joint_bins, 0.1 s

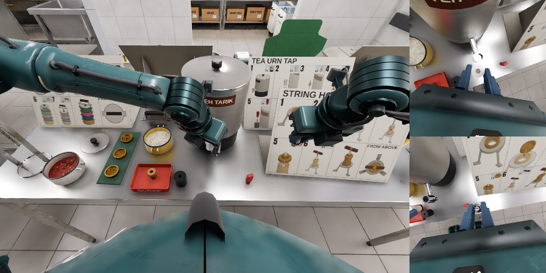R joints 81 66 -75 137 -108 89 69, 392 -233 241, 38 0 -92, -1 -100 0, 16. L joints 100 22 -105 116 70 -64 -111, 424 -13 196, 36 -23 -91, -53 -85 1, 28. Torso joints 415. Base. Head 0 48. Camera 108 0 561, 67 0 -74, 0 -100 0

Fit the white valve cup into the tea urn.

128 128 128 128 128 128 128 22 128 126 128 125 129 128 127 54 128 128 128 128 128 128
